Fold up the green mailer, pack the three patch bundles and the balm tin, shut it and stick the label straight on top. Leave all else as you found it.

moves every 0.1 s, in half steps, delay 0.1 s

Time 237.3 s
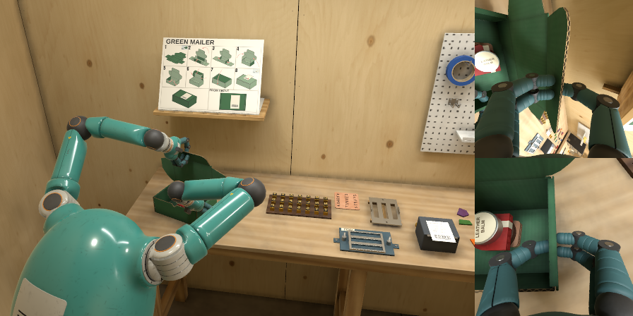C528 R463748603532577556587500451004t500488629i512510630m488509631e509684538 L447700630540559570530419551000t500511627i512494630m488494629e353660614

L501538509531498482500t500489494i500511493m500510494
L505542516530500484500
L509548524529500486500
L512552529527498485500e530544518
L515554534525498487500e531544516
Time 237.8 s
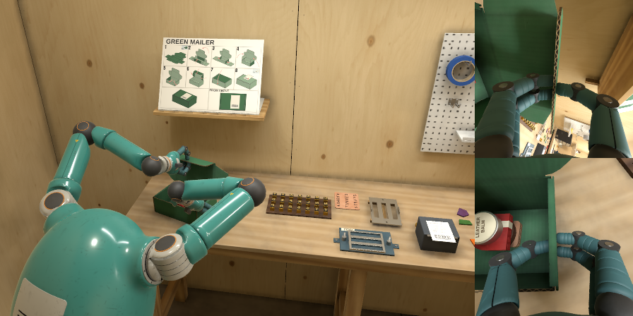C528 R463748604532577556587500451004t500488629i512510630m488509631e509684538 L449708634547529583515404525000t500510627i512494630m488494630e359669618

L515550532520500489500e534526506
L512546522517500493500t500489495i500512491m500511492e546484487
L510540516514500494500e574436456
L506532514512500495500e580426443
L502522513509500497500t500488496i500513489m500512490e568448449
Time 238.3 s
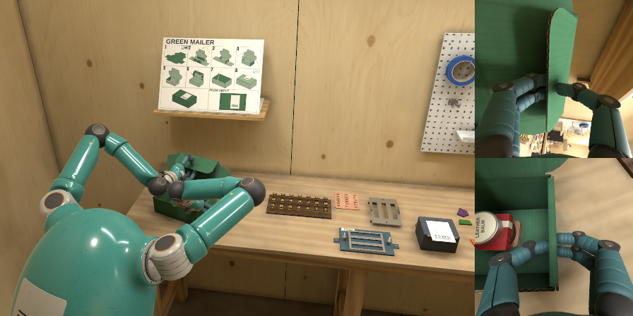C528 R463748604532577556587500451004t500489629i512510630m488509631e509684538 L453716640550507586504400506001t500512627i512493632m488493632e373662611

L500518508505498497500e545476468
Le521494487
hold
Rt500513491i500490494m500486492 Lt500488496i500514488m500513489
hold
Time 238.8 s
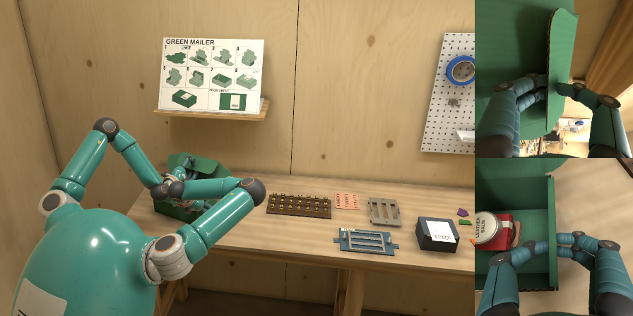C528 R463748603532577556587500451004t500488629i512510630m488509631e509684538 L453717641550502587500400502001t500512627i512493632m488493632e379659607

L496512501496500505500t500494498i500507494m500507495
L493506496492500506500t500499500i500500501m500500501e487496502
L487496488487498509500t500501500i500498500m500498500e469490507
L484482478482498511500t500503500i500497499m500497499e450484508
L481470473477498514500t500504501i500496499m500496499e438478504
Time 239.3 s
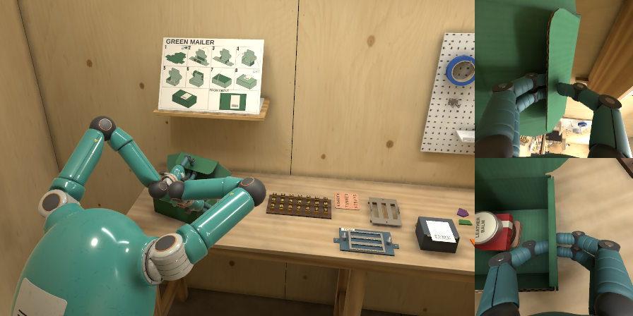C528 R463748603532577556587500451004t500488629i512510629m488509631e509684538 L451715638549511586506401510005t500514627i512492632m488492632e373656608

L480464469476500516500t500509501i500489499m500489499e435476501
L482460469474500515500t500518502i500483499m500483499e437478500
L483460472474500515500t500518502e444482498
L486460471475500513500t500509502e451486498
L486464471478500512500t500499501i500497500m500497500e461494499
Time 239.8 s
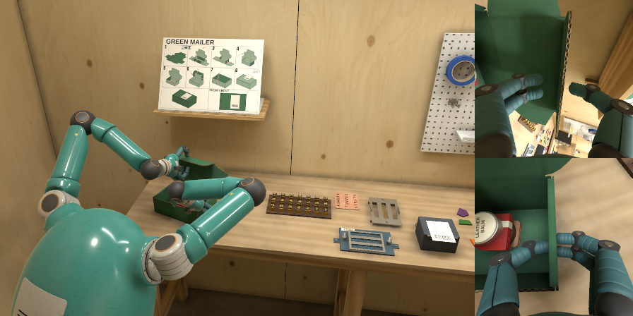C528 R463748603532577556587500451004t500488629i512510629m488509631e509684538 L446704629545540580520408535041t500533630i512474631m488474631e357651608

L484470470483500509500t500495500e468498501
L481476465488500507500e476502503
L483484468492500506500t500497500e483506507
L488490478495500503500e492506506
L493494489498500501500e495504503
